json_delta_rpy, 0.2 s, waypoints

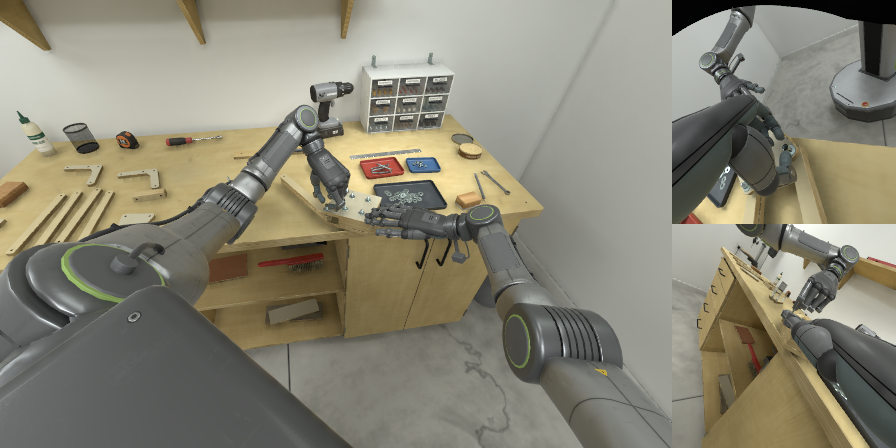R 682 244 910, -3 38 -92, -10 92 39, 27, tips 66 123 89, 30 164 123, 5 172 131, -20 166 123, -47 145 104. L 644 463 971, 1 0 -100, 14 99 0, 11, tips 20 -36 128, 21 -76 129, 8 -52 87, -12 -47 76, -26 -46 68. Camera 123 52 1545, 58 42 -70, 59 -81 0

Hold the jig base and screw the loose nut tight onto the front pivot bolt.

{"right": {"position": {"x": -0.2, "y": -1.2, "z": -4.3}, "rotation": {"roll": -1.4, "pitch": 0.2, "yaw": -0.2}, "grip": 0.11, "thumb": {"thumb_x": 0.1, "thumb_y": -0.1, "thumb_z": 0.0}, "index": {"index_x": 0.3, "index_y": 0.9, "index_z": -0.9}, "middle": {"middle_x": -0.9, "middle_y": -10.2, "middle_z": 8.7}, "ring": {"ring_x": 0.3, "ring_y": -0.3, "ring_z": 0.0}, "little": {"little_x": 0.0, "little_y": 0.4, "little_z": 0.3}}, "left": {"position": {"x": 0.6, "y": 0.6, "z": 9.6}, "rotation": {"roll": -0.1, "pitch": 0.1, "yaw": 4.6}, "thumb": {"thumb_x": 0.1, "thumb_y": -0.4, "thumb_z": 0.1}, "index": {"index_x": 0.0, "index_y": 0.0, "index_z": -0.1}, "middle": {"middle_x": 0.0, "middle_y": 0.1, "middle_z": 1.3}, "ring": {"ring_x": 0.0, "ring_y": 0.2, "ring_z": 1.3}, "little": {"little_x": 0.2, "little_y": 0.0, "little_z": 1.2}}}
